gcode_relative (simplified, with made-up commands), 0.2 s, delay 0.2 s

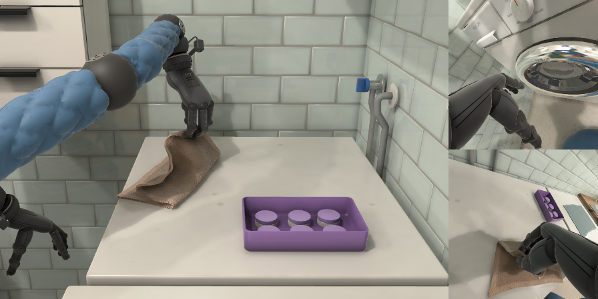R 693 -140 933, 1 21 -98, -7 -97 -21, 3, tips 17 39 122, 25 59 124, 6 59 124, -13 55 121. L 364 18 665, -11 0 -99, -99 0 11, 96, tips 17 13 122, 29 -106 123, 6 -107 125, -18 -107 121. Camera 21 -908 1298, 66 65 -38, 71 -71 0

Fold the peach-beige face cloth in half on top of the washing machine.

T1 G91 G1 X-2.1 Y8.3 Z-16.6 A0.6 B0.2 C-1.1 S0.0
T1 M100 (middle) 0.0 -1.2 0.1
